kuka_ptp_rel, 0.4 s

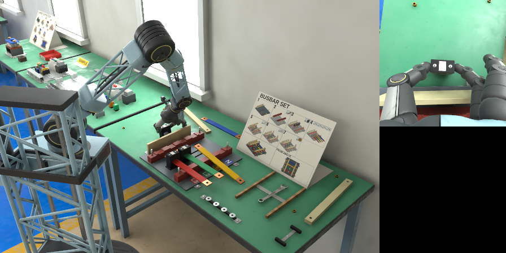R joints 82 46 47 123 7 26 -12, 543 -246 70, 36 45 -82, 78 -63 0, 52, tips 0 -40 176, 30 101 173, 0 36 178, -30 101 173. Torso joints 481. Base. Camera -1123 -823 1066, 84 23 -49, 24 -97 -4

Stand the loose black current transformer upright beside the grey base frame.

GRIP(55.9)
SET_thumb({thumb_x 0.0, thumb_y -4.3, thumb_z 0.2})
SET_middle({middle_x 0.0, middle_y 5.0, middle_z 0.6})
